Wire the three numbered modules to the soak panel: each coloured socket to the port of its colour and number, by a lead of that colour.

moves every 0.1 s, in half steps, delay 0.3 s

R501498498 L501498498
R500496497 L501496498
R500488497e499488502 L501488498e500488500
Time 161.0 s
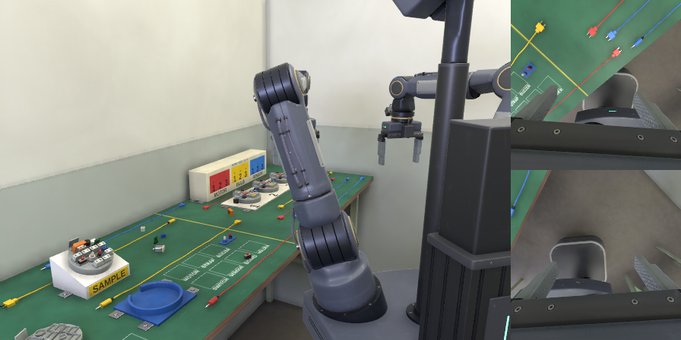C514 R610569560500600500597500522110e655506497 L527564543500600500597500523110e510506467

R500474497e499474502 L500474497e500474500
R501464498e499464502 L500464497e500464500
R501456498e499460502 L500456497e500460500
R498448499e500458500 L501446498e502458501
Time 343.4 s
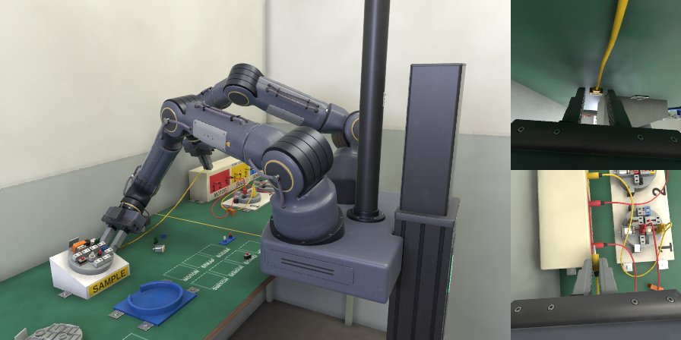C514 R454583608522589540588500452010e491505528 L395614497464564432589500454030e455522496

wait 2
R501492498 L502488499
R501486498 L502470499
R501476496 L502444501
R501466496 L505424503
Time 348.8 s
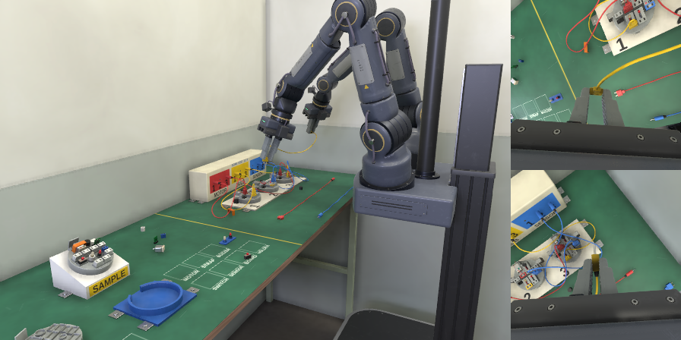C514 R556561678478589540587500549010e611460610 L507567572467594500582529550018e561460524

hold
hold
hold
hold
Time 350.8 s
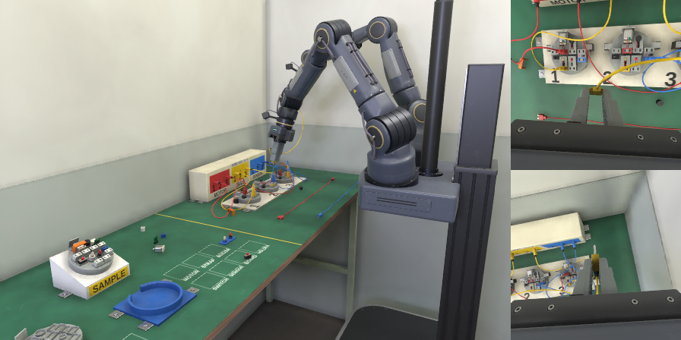C514 R533536707462589526556500583010e616462644 L515581626469595496550520584018e558472574

R498494501 L501564510532516520500
L501548502525518514500e620594600
L500530500517516510500e583584569
L498514499510510506500e539552535
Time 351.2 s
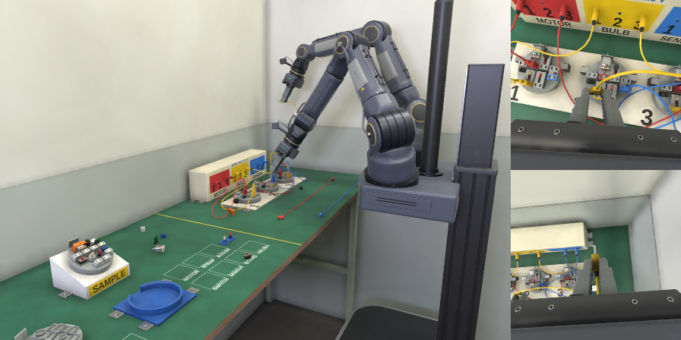C514 R529531711460589522549500587010e612465650 L513594637447583519541506591018e578479597

hold
hold
hold
hold
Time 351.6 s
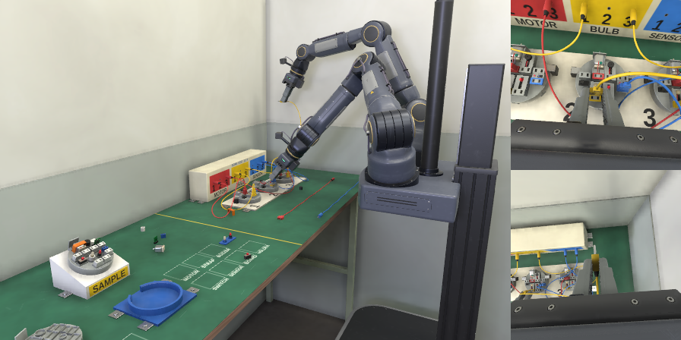C514 R529531712460589523549500587010e612464650 L513601637445577532549499587018e597496612

hold
R501496496 L499500496
hold
hold
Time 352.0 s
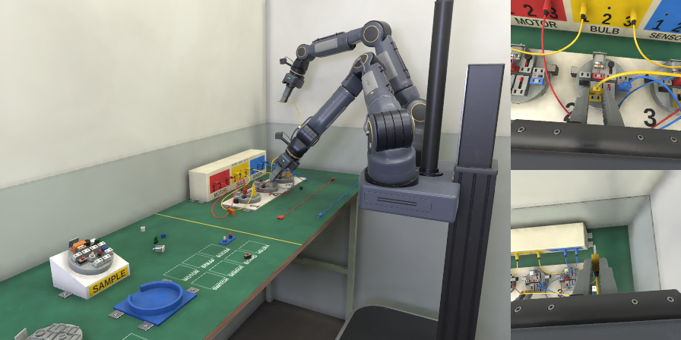C514 R529531712460589523549500587010e612464649 L513601637445577532549499587018e597496613

R501498496
L501500498
L503504497
L506508498
L508512498
L506514498
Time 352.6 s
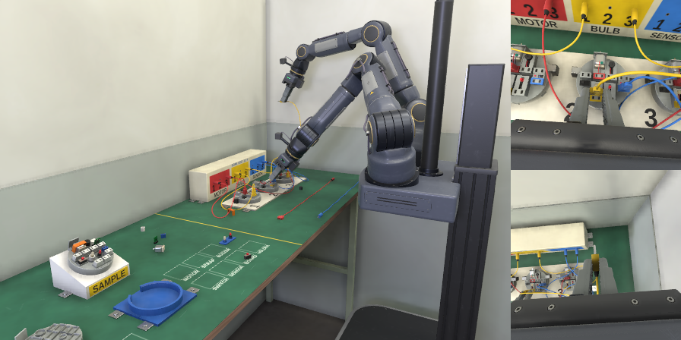C514 R529531711460589523549500587010e612464649 L513601637445577532549499587018e597497613

L503514497
L501514498
L501512498
L503512497
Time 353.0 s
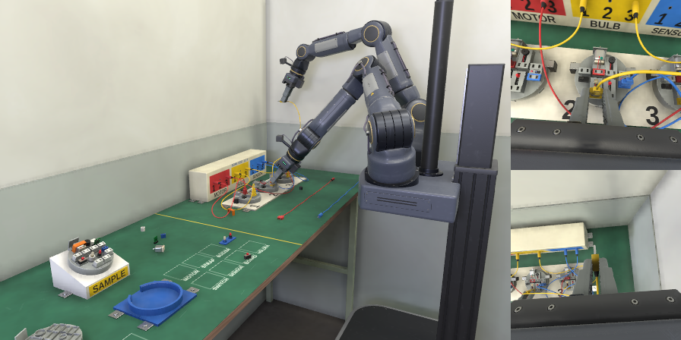C514 R529531711460589523549500587010e612464649 L514604637445577532549499587018e598500614

hold
R499498498
hold
hold
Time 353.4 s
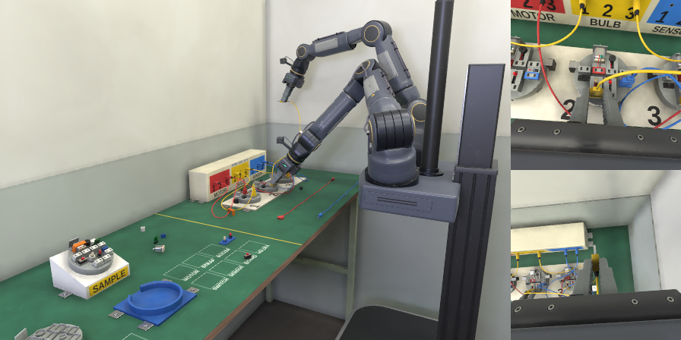C514 R529531711460589523549500587010e612464649 L514605637444576533549499587018e600502616

L503512497
L503518497
L503518497
hold
L503506497
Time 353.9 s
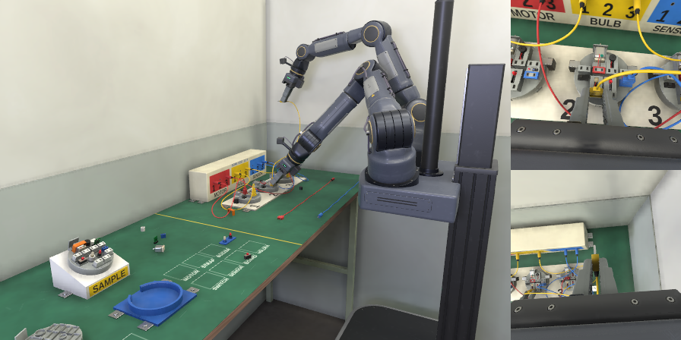C514 R529531711460589523549500587010e612464649 L514606637444576533549499587018e600503616

L501496498
L501494498
hold
hold
